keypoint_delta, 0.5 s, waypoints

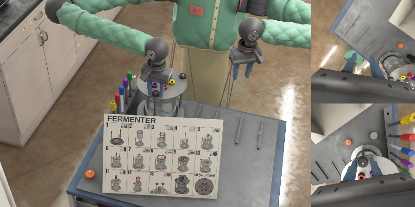R 26 1092 1235, 0 100 0, -94 0 33, 37. L 357 1015 1260, 0 100 0, -98 0 -22, 40. Base. Camera 1304, 2 68 73, 100 -2 0

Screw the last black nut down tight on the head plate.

R500500500490501556510501445 L500500500 B500500500
